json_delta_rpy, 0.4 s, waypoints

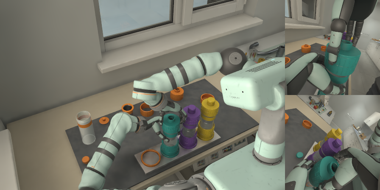R 387 62 192, 0 -1 -100, -30 -96 1, 59, tips 12 3 105, 18 75 106, 4 74 105. L 389 63 123, -65 -51 -56, -61 79 0, 52, tips 13 -6 105, 18 -70 105, 4 -71 105. Base. Camera -157 447 886, 68 -34 -65, -46 -89 -3

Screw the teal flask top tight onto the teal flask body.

{"right": {"position": {"x": 0.0, "y": 0.0, "z": 1.0}, "rotation": {"roll": 0.3, "pitch": -0.2, "yaw": 2.7}, "grip": 0.79, "thumb": {"thumb_x": -0.1, "thumb_y": -2.5, "thumb_z": -0.1}, "index": {"index_x": 0.2, "index_y": 2.9, "index_z": -0.1}, "middle": {"middle_x": 0.1, "middle_y": 2.9, "middle_z": 0.2}}, "left": {"position": {"x": -0.4, "y": -0.1, "z": 0.1}, "rotation": {"roll": 0.0, "pitch": 0.0, "yaw": 0.2}, "grip": 0.47, "thumb": {"thumb_x": 1.4, "thumb_y": -16.0, "thumb_z": -1.0}, "index": {"index_x": -1.1, "index_y": 10.3, "index_z": -0.6}, "middle": {"middle_x": -0.3, "middle_y": 7.4, "middle_z": -1.1}}}
